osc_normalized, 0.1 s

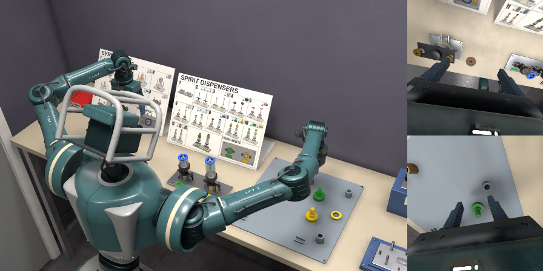R 590 -361 964, 1 5 -100, 96 -28 0, 56. L 467 333 1121, 0 0 -100, 0 -100 0, 110. Base. Camera -631 -781 2175, 64 45 -62, 53 -85 -7

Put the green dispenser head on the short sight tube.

[-0.028, -0.087, -0.017, -0.016, 0.008, 0.069, -0.02, 0.000, 0.000, 0.000, 0.000, 0.000, 0.000, -1.00, 0.000, 0.000, 0.000]
